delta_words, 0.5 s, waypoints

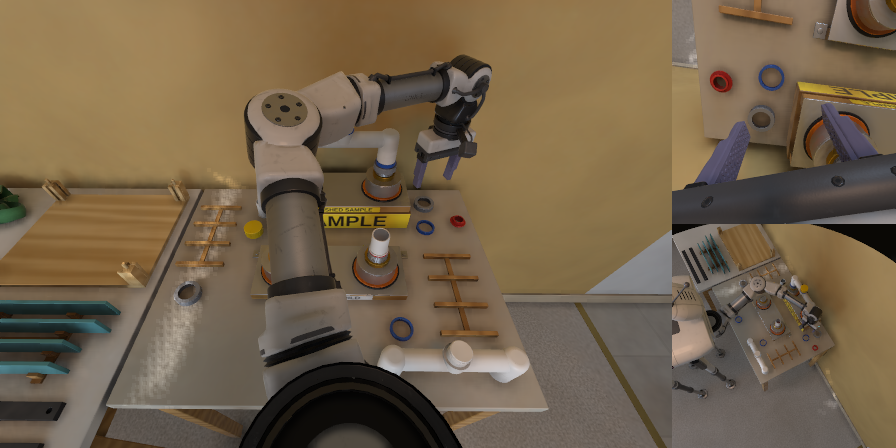R 229 437 531, -1 100 0, -94 -1 -35, 74. Base. Camera 1420, 0 75 66, 100 0 0

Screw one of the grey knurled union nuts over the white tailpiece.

R right 27 down 78 away 65 ccw 43 B500500500
